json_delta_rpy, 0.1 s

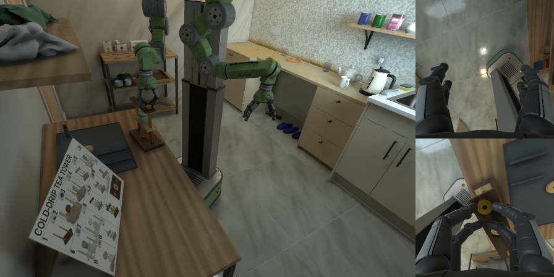R 341 -28 257, 1 0 -100, 73 -68 1, 22, tips 18 -19 146, 18 20 146, -18 11 143, -18 -11 143. L 53 464 237, 0 0 -100, 67 -74 0, 126, tips 18 74 147, 18 -74 147, -18 -74 147, -18 74 147. Base. Camera 1074 766 791, -71 -42 -57, -54 84 7

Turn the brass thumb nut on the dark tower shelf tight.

{"right": {"position": {"x": -1.3, "y": 1.9, "z": 0.2}, "rotation": {"roll": 0.0, "pitch": 0.0, "yaw": -7.2}, "grip": 0.05}}
